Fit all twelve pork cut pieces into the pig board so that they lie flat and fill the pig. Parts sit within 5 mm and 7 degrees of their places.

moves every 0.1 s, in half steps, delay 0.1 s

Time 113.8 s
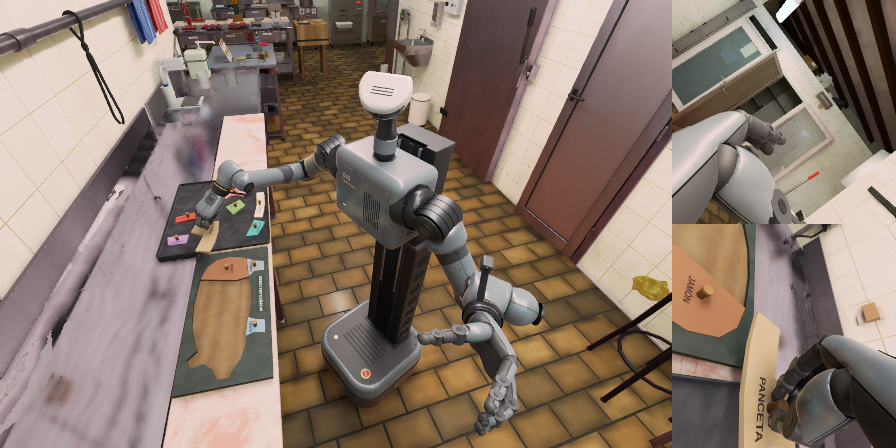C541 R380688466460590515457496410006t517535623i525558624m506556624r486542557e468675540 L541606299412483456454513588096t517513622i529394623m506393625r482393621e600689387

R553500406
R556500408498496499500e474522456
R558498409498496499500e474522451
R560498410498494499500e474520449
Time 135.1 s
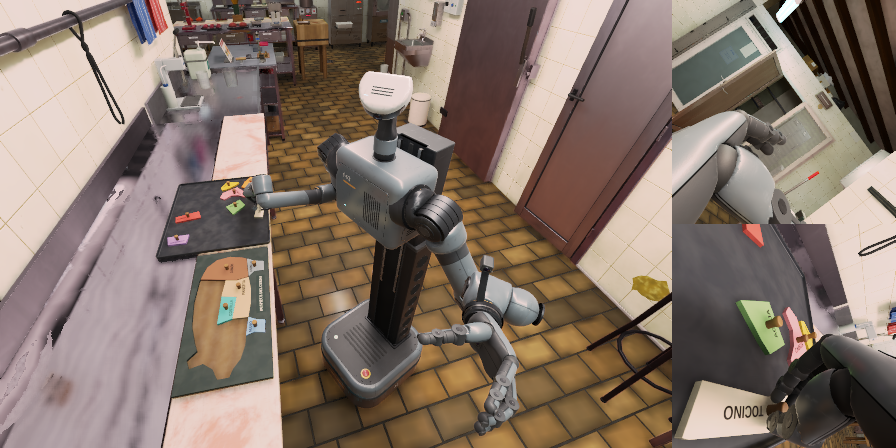C541 R412708530517588544412494547009t517533624i524558625m506559625r487541566e505692528 L541606299412483456454513588096t517513622i529394623m506393625r482393621e600690387

R500486500t501507498i500498499
R500470500t500508498i500497499m500495498r500500497
R500452500i500496499r500500497
R498440499500498500500t500508498m500494498e469498510
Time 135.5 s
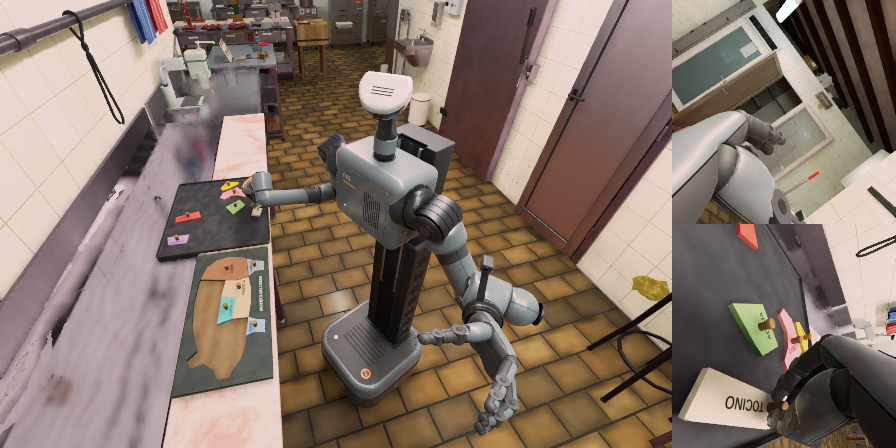C541 R412704530517588544412494547007t517535623i525558624m506559625r487541563e504692528 L541606299412483456454513588096t517513622i529394623m506393625r482393621e600690387

R489434487500488500500r500500497e461494513
R478438474500478500500
R469454465500470500500t500509497r500501497
R466476458501464498500
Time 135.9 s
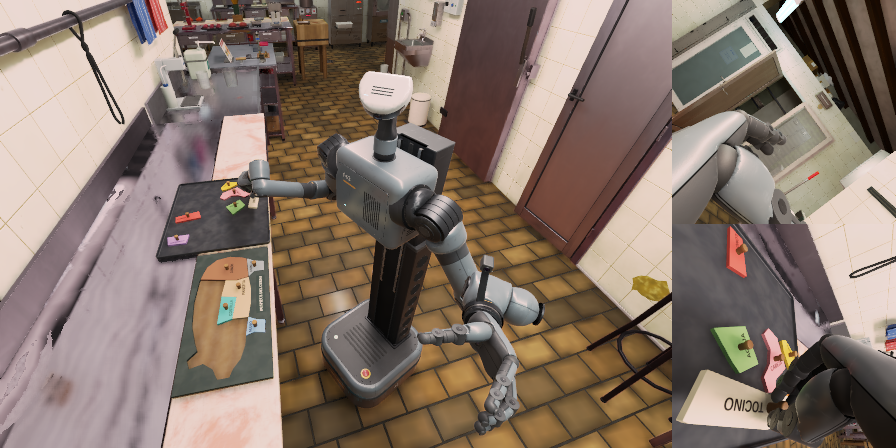C541 R408690526512588546407493537007t517534624i524558624m506558625r487541559e497691530 L541606299412483456454513588096t517513622i529394623m506393625r482393621e600690387

R467490452500462500500t500510497m500494497r500501498
R468496450500462500500r500501499
R469498448500462500500t500511497i500496499r500501499
R470500447499462502500i500495498
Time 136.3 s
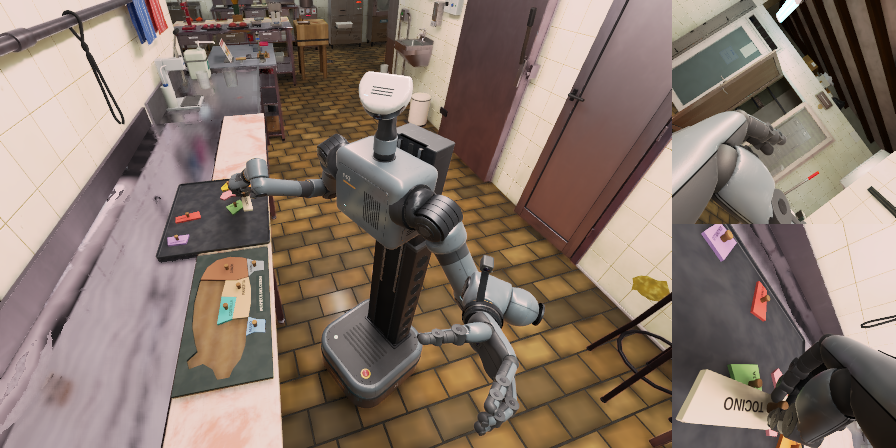C541 R401688516500588548401494510007t517535623i524558624m506558625r487542557e492690531 L541606299412483456454513588096t517513622i529394623m506393625r482393621e600690387

R471500445499462502500e485492510
R472500443500462500500m500493497e482492511
R475500442500462500500i500496499e483494506
R478500442499462502500e485494503
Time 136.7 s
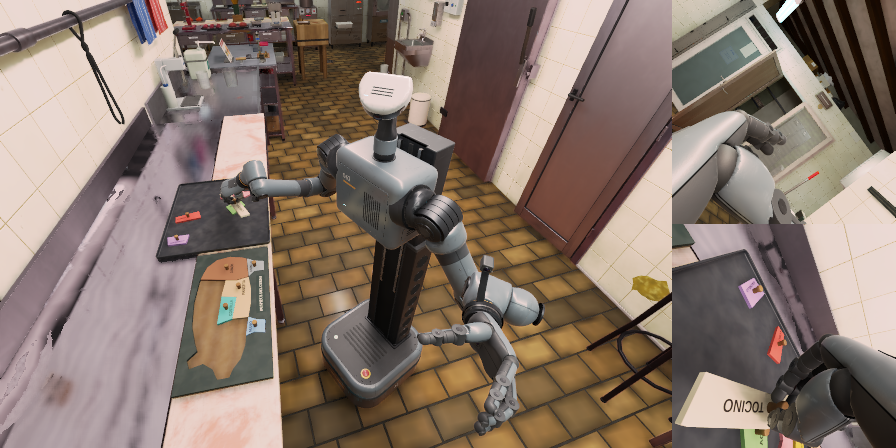C541 R394688504486587546402494482006t517535624i524557624m506558625r486543557e488689533 L541606299412483456454513588096t517513622i529394623m506393625r482393621e600690387

R479500440497462501500e483494502
R481500439498462499500
R483500440500464500500
R483502440500464500500
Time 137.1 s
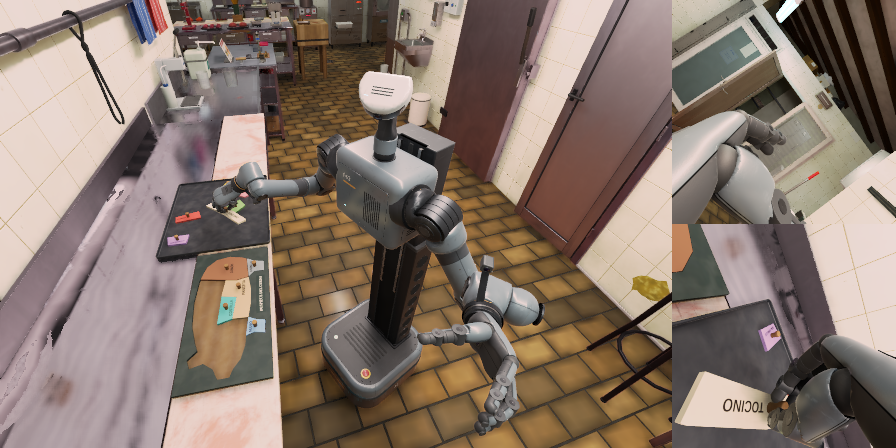C541 R389688491474588540411494455006t517535624i524557624m506558625r486543557e484687533 L541606299412483456454513588096t517513622i529394623m506393625r482393621e600690387

R486500439500462500500
R488500439497462501500
R491500438497462501500
R493500439500462500500
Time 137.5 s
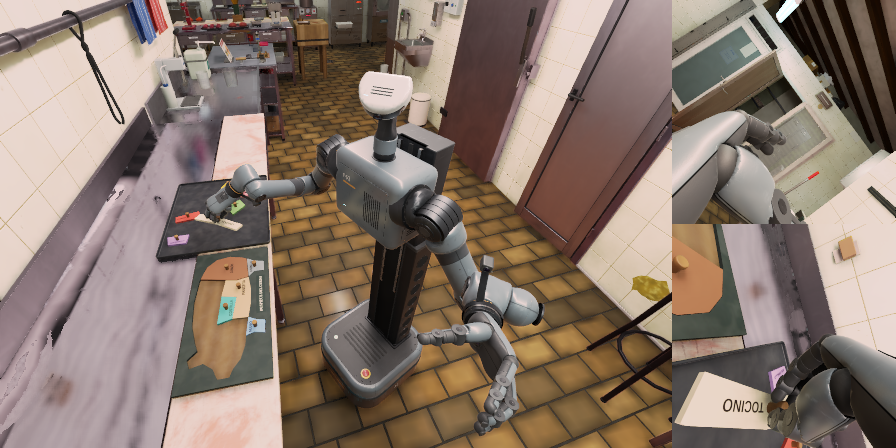C541 R386688477464588531426494433006t517535624i524557624m506558625r486543557e479686534 L541606299412483456454513588096t517513622i529394623m506393625r482393621e600690387

R492500441500462500500
R494500442498462499500
R496500441500462500500
R498498442499462502500
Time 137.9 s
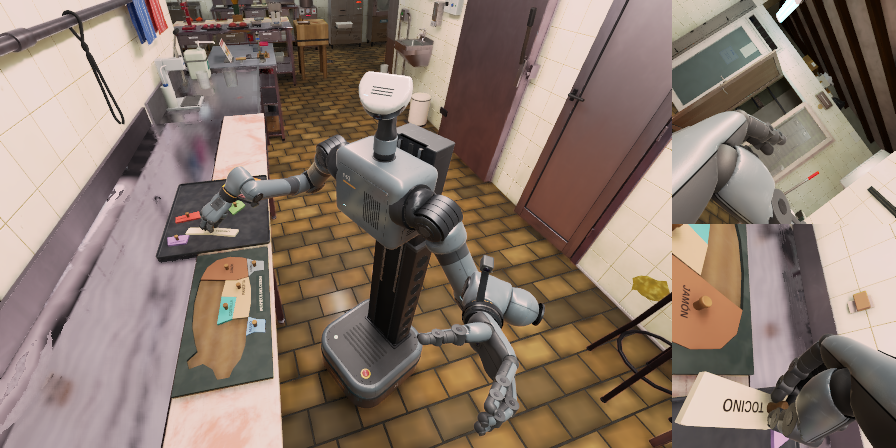C541 R384688464457588520448494415006t517535624i524557624m506558625r486543557e473684533 L541606299412483456454513588096t517513622i529394623m506393625r482393621e600690387

R500500443498462499500
R500500443498462499500
R499500444500462500500
R500500447500462500500
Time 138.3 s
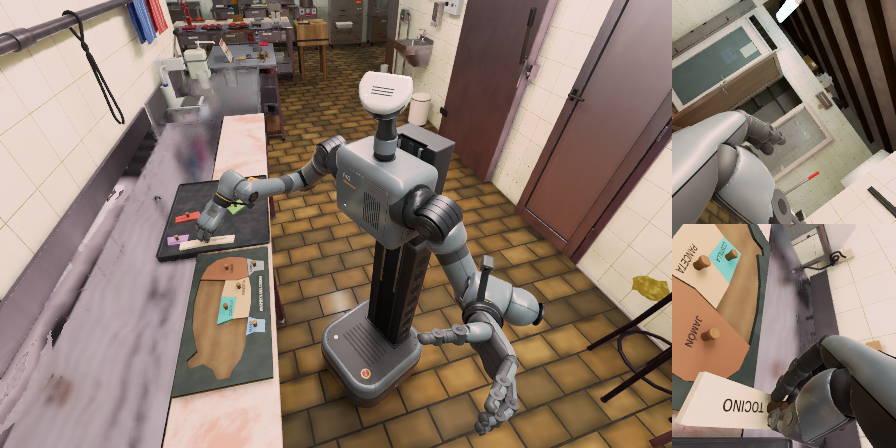C541 R384688451453588507474494404006t517535624i524557624m506558625r486543557e466681532 L541606299412483456454513588096t517513622i529394623m506393625r482393621e600690387

R502500446500462500500
R504500447498462499500
R503500449498464499500
R505500450500462500500
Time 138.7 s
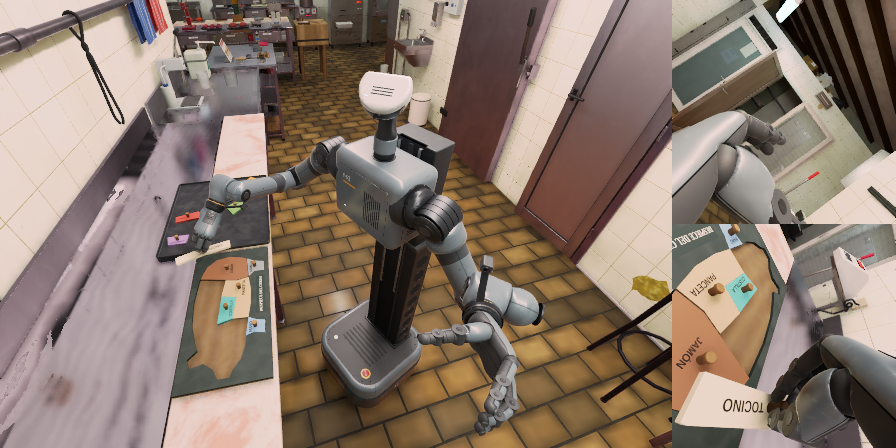C541 R384688439452588494502494400006t517535624i524557624m506558625r486543557e458678530 L541606299412483456454513588096t517513622i529394623m506393625r482393621e600690387

R504500452499462502500
R506500453498462499500
R505498455498462499500e467492468
R505498455500462500500e468494464
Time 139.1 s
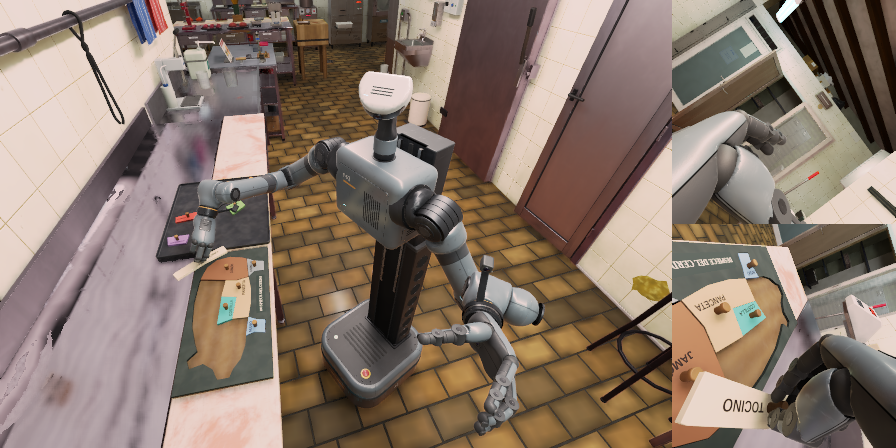C541 R385688428456588480529493405006t517535624i524557624m506558625r486543557e451674526 L541606299412483456454513588096t517513622i529394623m506393625r482393621e600690387

R505500455500464500500
R507500456500464500500
R506500457500462500500
R506500457500462500500
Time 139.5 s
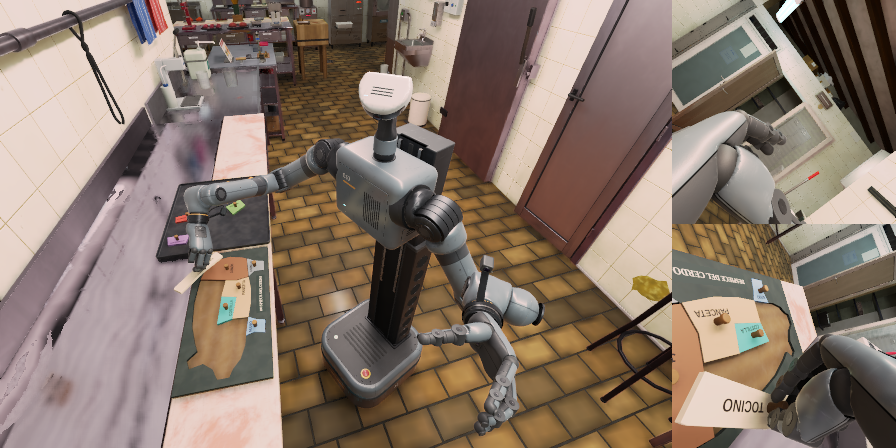C541 R387688417463587469554494416006t517535624i524557624m506558625r486543557e444672517 L541606298412483456454513588096t517513622i529394623m506393625r482393621e600690387

R505500459500462500500
R506500460500462500500
R505502462500464500500
R504508461500464500500
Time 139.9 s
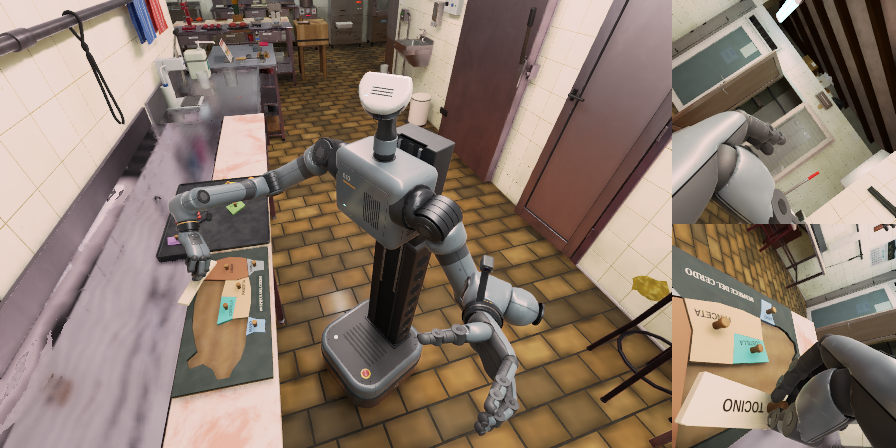C541 R388688408473587460576493435006t517535624i524557624m506558625r486543557e437669507 L541606299412483456454513588096t517513622i529394623m506393625r482393621e600690387

R504518463500466500500
R503526470500470500500
R504538481500480500500
R503546490500490500500
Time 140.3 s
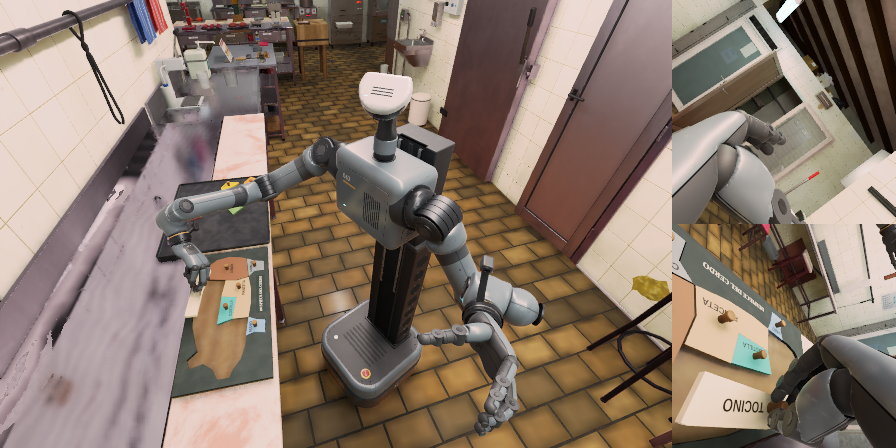C541 R389693401483587454589493455006t517535624i524557624m506558625r486543557e433666495 L541606298412483456454513588096t517513622i529394623m506393625r482393621e600690387

R501540498
R500528500
R500514500
hold
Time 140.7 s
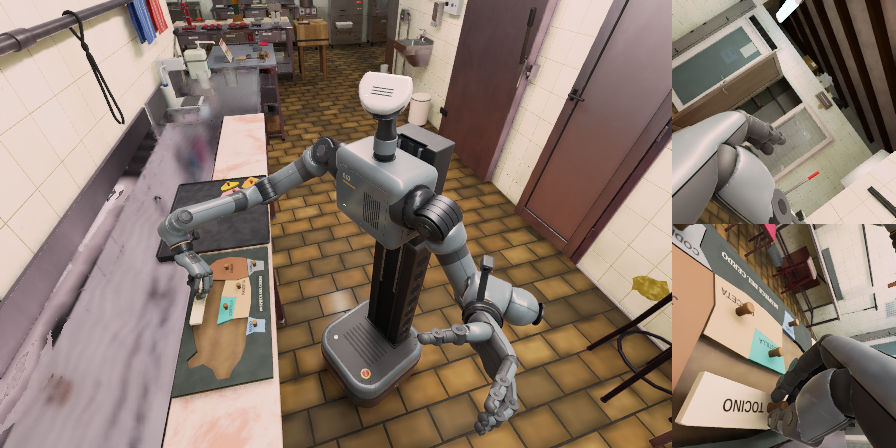C541 R390701400484587454590493457006t517535624i524557624m506558625r486543557e434668493 L541606299412483456454513588096t517513622i529394623m506393625r482393621e600690387

hold
hold
R499500502
R499502502505494512500
R501506503509488521500
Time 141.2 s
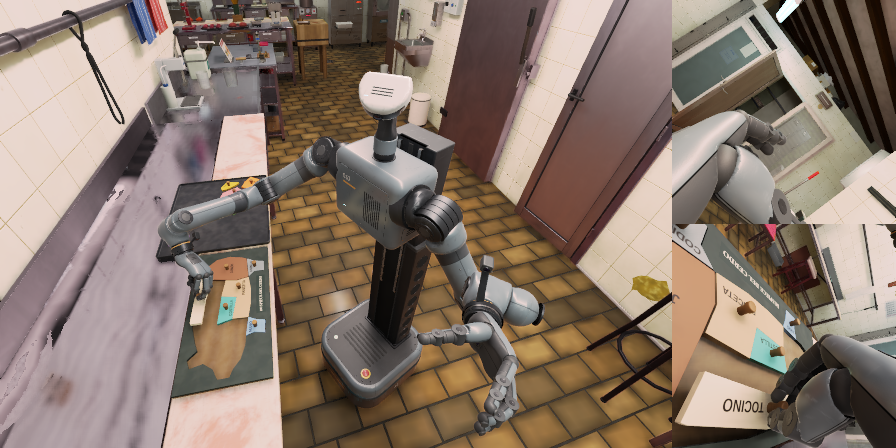C541 R389701400484587454590494457006t517535624i524557624m506558625r486543557e434668493 L541606299412483456454513588096t517513622i529394623m506393625r482393621e600690387

R502508501507490516500
R501510498
R500512500
R500512500
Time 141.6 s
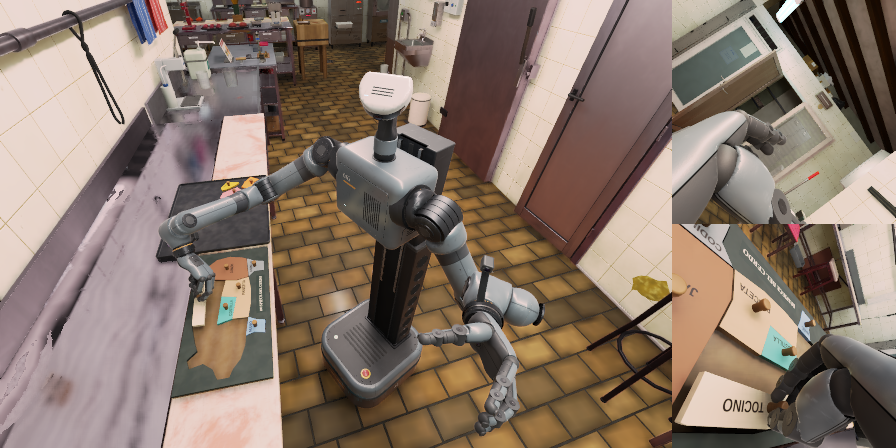C541 R389703400478587457593505462006t517535624i524557624m506558625r486543557e433668493 L541606298412483456454513588096t517513622i529394623m506393625r482393621e600690387

R500510500
R500508500
R502508501
R499506502
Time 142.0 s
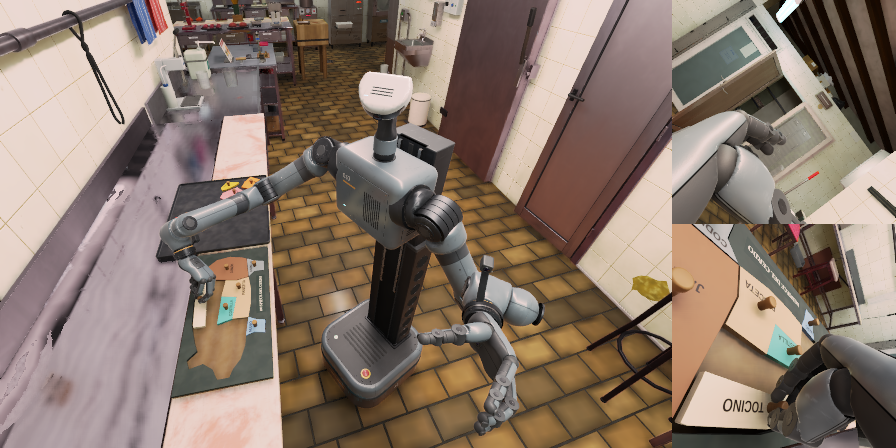C541 R389705400478587457593504462006t517535624i524557624m506558625r486543557e434668493 L541606299412483456454513588096t517513622i529394623m506393625r482393621e600690387

R495502504
R493500505
R493500505
hold
